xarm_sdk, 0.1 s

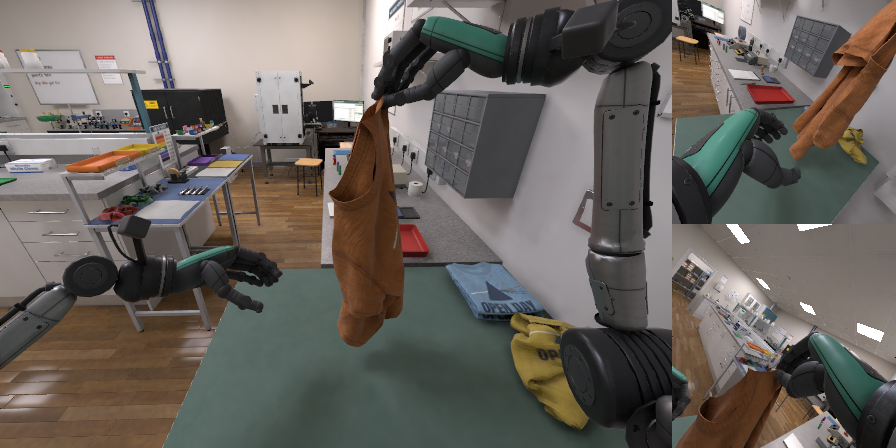R 502 -69 1429, 41 61 -68, 38 56 74, 0, tips 17 44 122, 20 59 126, 4 55 124, -12 51 122, -28 53 110. L 454 118 1145, -13 -83 -54, -98 20 -7, 57, tips 15 -11 125, 21 -83 126, 4 -83 125, -13 -83 122, -28 -86 110. Base. Head 0 26. Camera 105 0 1449, 89 0 -47, 0 -100 0
right.set_servo_cartesian([502.2, -69.0, 1429.4, 132.5, -0.1, 146.3])
right.set_gripper_position(0)
right.move_thumb(16.7, 44.4, 121.8)
right.move_index(19.8, 58.7, 125.7)
right.move_middle(4.2, 54.8, 124.4)
right.move_ring(-12.4, 51.2, 122.0)
right.move_little(-27.9, 52.8, 109.6)
left.set_servo_cartesian([453.6, 118.5, 1145.3, -173.0, -57.1, -107.2])
left.set_gripper_position(503)
left.move_thumb(15.2, -11.1, 124.6)
left.move_index(20.9, -82.9, 125.7)
left.move_middle(3.9, -82.8, 125.4)
left.move_ring(-12.8, -83.1, 121.8)
left.move_little(-28.1, -85.5, 109.6)
base.move(0.0, 0.0, 0.0)
head.move(0.0, 26.1)

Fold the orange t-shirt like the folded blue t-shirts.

right.set_servo_cartesian([502.0, -69.0, 1429.6, 132.4, -0.1, 146.3])
right.move_thumb(19.2, 66.4, 110.7)
right.move_index(19.6, 41.0, 118.3)
right.move_middle(4.8, 48.4, 121.4)
right.move_ring(-12.5, 51.1, 122.1)
left.set_servo_cartesian([455.5, 110.4, 1164.8, -172.9, -64.9, -103.2])
left.set_gripper_position(511)
left.move_thumb(15.3, -11.4, 124.6)
left.move_index(20.8, -82.5, 125.7)
left.move_middle(4.0, -82.7, 125.4)
left.move_ring(-12.7, -83.7, 121.8)
left.move_little(-28.0, -85.6, 109.6)
base.move(0.0, 0.1, 0.0)
head.move(-0.1, 26.3)
